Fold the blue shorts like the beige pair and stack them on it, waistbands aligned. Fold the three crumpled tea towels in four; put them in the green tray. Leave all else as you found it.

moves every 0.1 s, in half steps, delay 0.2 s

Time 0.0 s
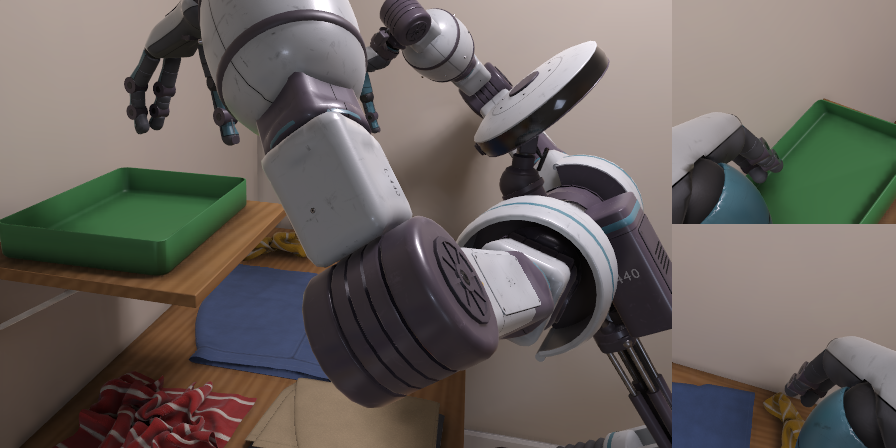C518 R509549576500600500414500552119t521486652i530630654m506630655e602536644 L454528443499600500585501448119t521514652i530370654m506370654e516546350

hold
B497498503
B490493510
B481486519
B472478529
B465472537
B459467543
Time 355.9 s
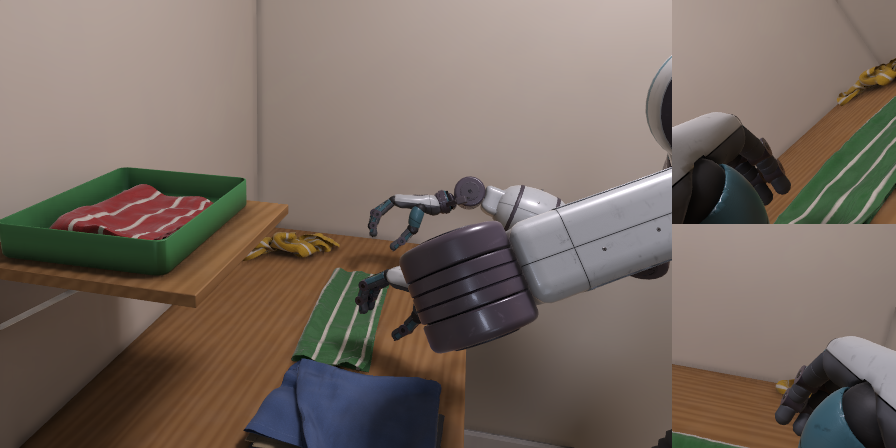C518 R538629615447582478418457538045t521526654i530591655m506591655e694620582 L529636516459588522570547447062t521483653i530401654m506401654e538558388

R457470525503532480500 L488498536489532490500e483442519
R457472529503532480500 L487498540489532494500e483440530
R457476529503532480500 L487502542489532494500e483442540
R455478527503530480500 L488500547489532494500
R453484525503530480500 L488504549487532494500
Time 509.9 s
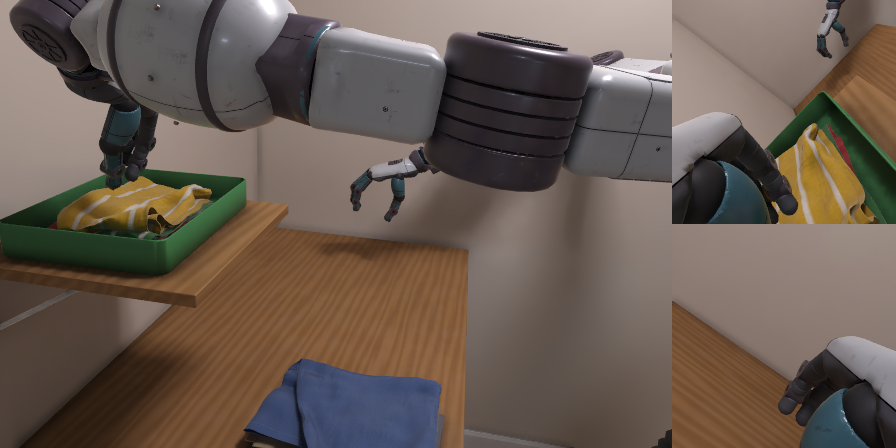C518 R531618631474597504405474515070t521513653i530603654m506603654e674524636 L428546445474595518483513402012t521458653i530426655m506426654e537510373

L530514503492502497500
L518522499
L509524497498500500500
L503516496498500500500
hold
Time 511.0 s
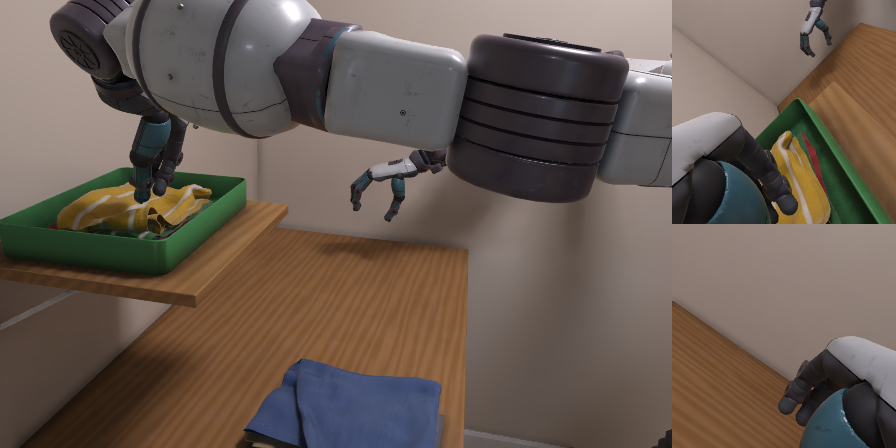C518 R531618631474597504405474515070t521513653i530603654m506603654e674524636 L438551445476596511483507402012t521458653i530426655m506426654e540510365

L501508496
L501510496
L499510496
L499510496
L499512496
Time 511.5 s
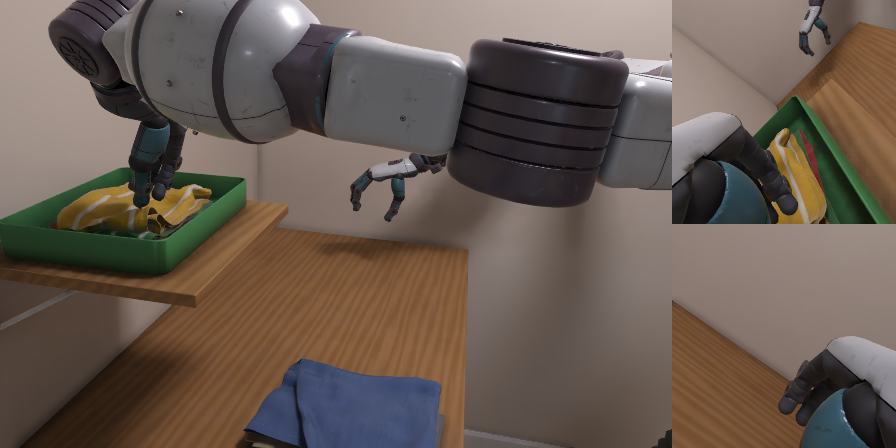C518 R531618631474597504405474515070t521513653i530603654m506603654e674524636 L437552445476596511483507402012t521458653i530426655m506426654e540511364

L499512496
L499512496
L499510496
L501510496
L501510496
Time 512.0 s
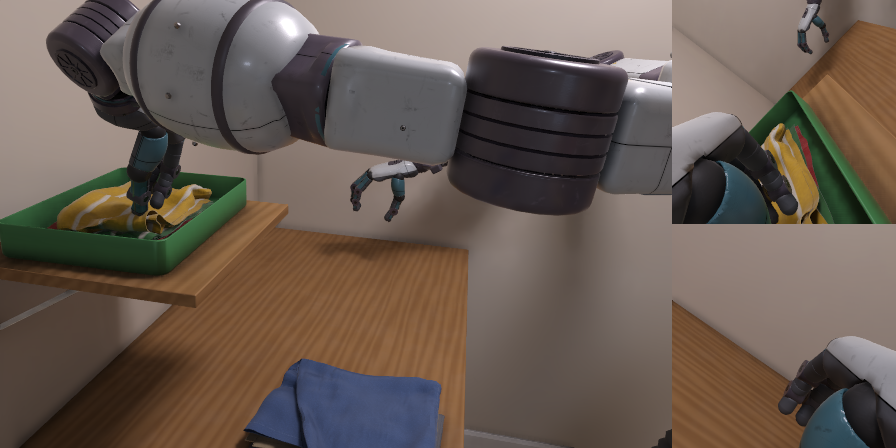C518 R531618631474597504405474515070t521513653i530603654m506603654e674524636 L437555444476596511483507402012t521458653i530426655m506426654e540513364

L499512496
L499512496
L499510496
L499510496
L499510496
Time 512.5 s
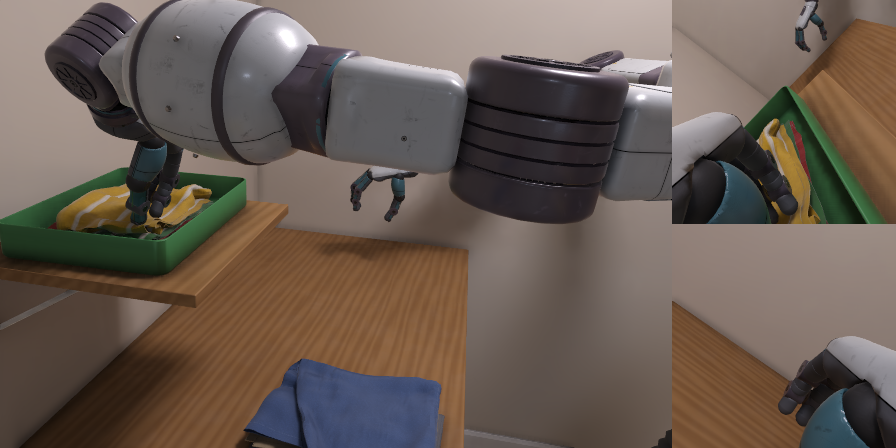C518 R531618631474597504405474515070t521513653i530603654m506603654e674524636 L437558442476596511483507402012t521458653i530426655m506426654e541514363

L499512496
L499512496
L499510496
L499508496
L501508496
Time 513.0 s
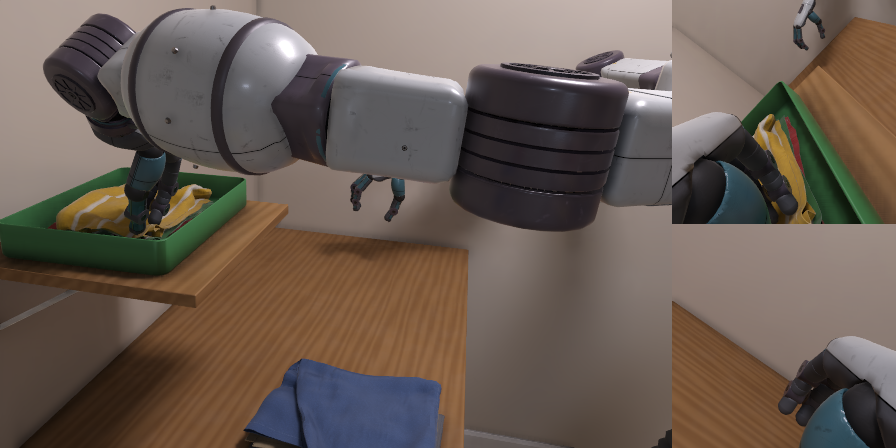C518 R531618631474597504405474515070t521513653i530603654m506603654e674524636 L437561441476596511483507402012t521458653i530426655m506426654e541515363

L500506498
hold
hold
L500490500
L500478498
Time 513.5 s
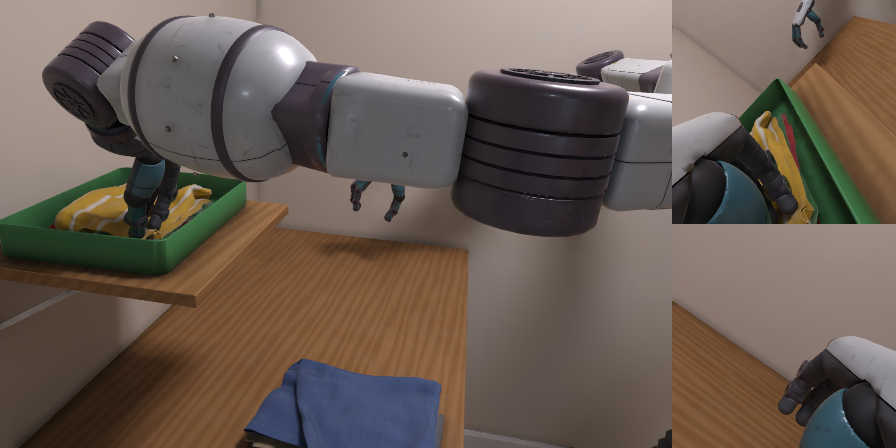C518 R531618631474597504405474515070t521513653i530603654m506603654e674524636 L436563440476596511483507402012t521458653i530426655m506426654e541516362

L500464498
L500460500
L504456501
L508456499e505472495
L515458496
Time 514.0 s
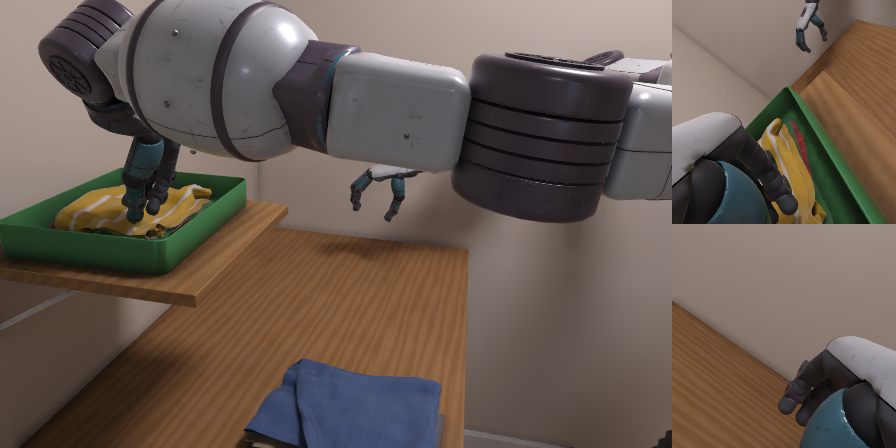C518 R531618631474597504405474515070t521513653i530603654m506603654e674524636 L437555440476596511483507402012t521458653i530426655m506426654e541513363

L521462493
L521468493
L517476495
L511488498
hold
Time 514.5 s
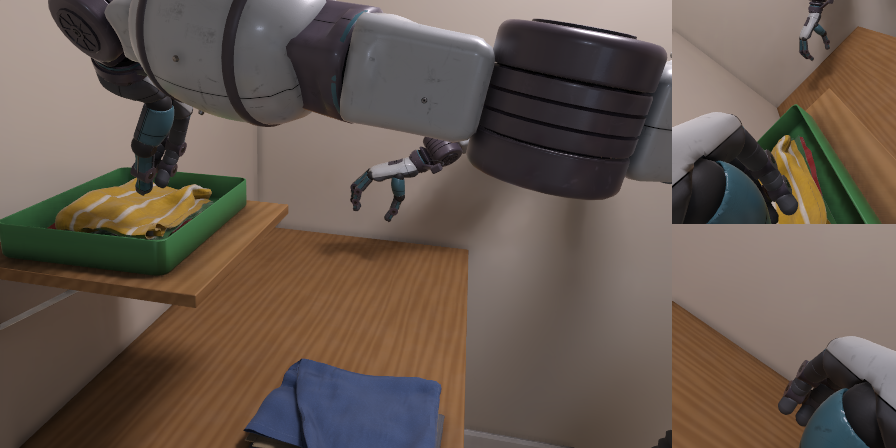C518 R531618631474597504405474515070t521513653i530603654m506603654e674524636 L441545439475596511483507402012t521458653i530426655m506426654e543508359

hold
hold
L508496501t500502500i500498500m500498500
L517490505500500498500t500506500i500494500m500494500
L529486507501498496500t500509500i500491500m500491500
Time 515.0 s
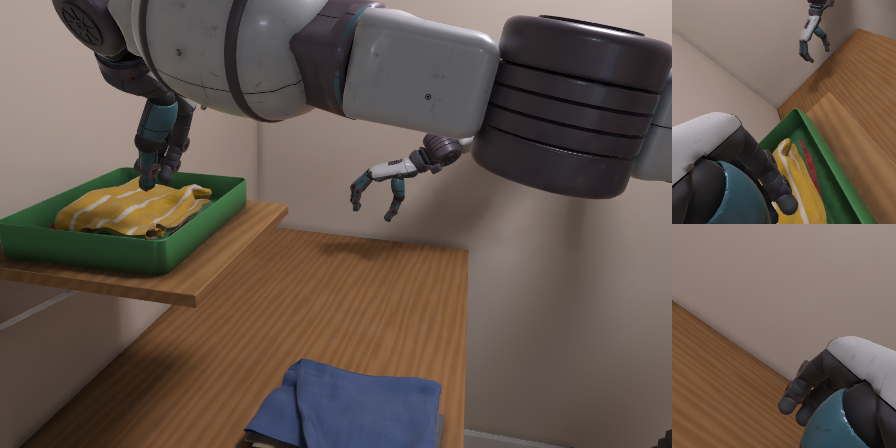C518 R531618631474597504405474515070t521513653i530603654m506603654e674524636 L442544439476596511483507402012t521458653i530426655m506426654e544507358

L539484511501498496500t500511500i500490500m500489500
L546482516503498496500t500511500i500489500m500489500
L554478519503498494500t500511500i500489500m500489500
L561482524501498492500t500511500i500489500m500489500
L562486529501498492500t500511500i500489500m500489500
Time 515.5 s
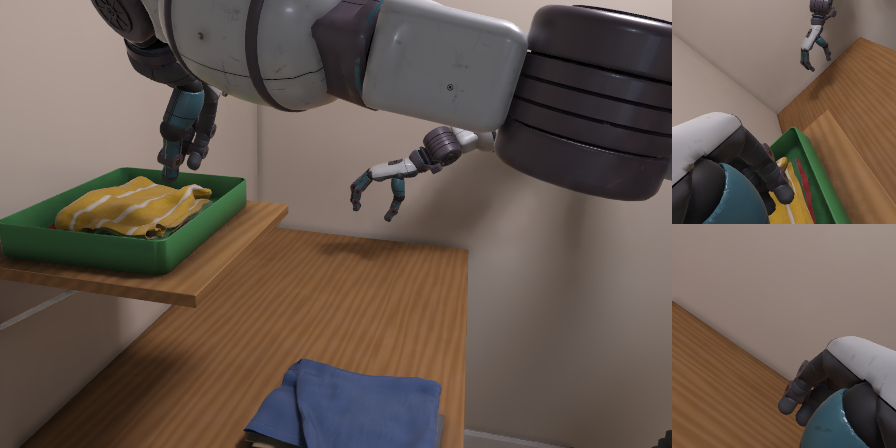C518 R531618631474597504405474515070t521513653i530603654m506603654e674524636 L451540442478597512484508402040t521472653i530412655m506412654e547506353

L561494533504498490500t500511500i500489500m500489500
L561498535504498490500t500512500i500489500m500489500
L561502537502500490500t500512500i500489500m500489500
L560500541502500490500t500512500i500489500m500489500
L559502545502500490500t500511500i500489500m500489500e505490497
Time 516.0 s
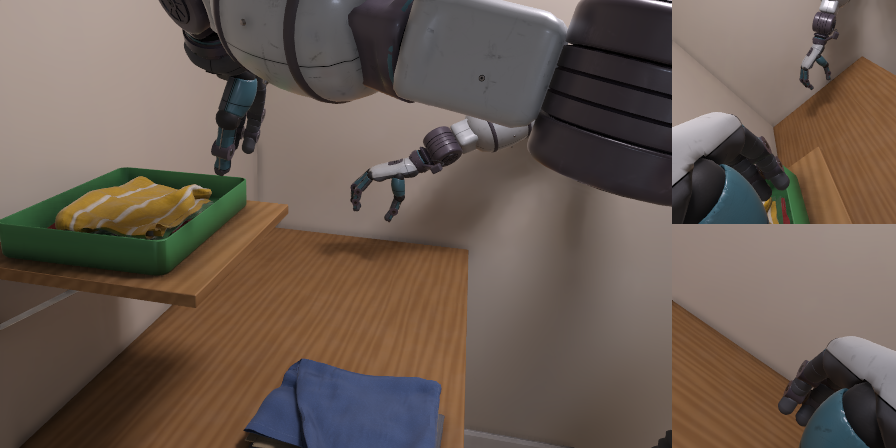C518 R531618631474597504405474515070t521513653i530603654m506603654e674524636 L468538450485598513487511401075t521489653i530394655m506394654e551504346

L559504546502498490500t500511500i500490500m500490500
L557502548502498490500t500511500i500492500m500490500
L555506548502500488500t500510499i500490499m500489500
L553504549502500490500t501508498i500492499m500491500
L550506551500498490500
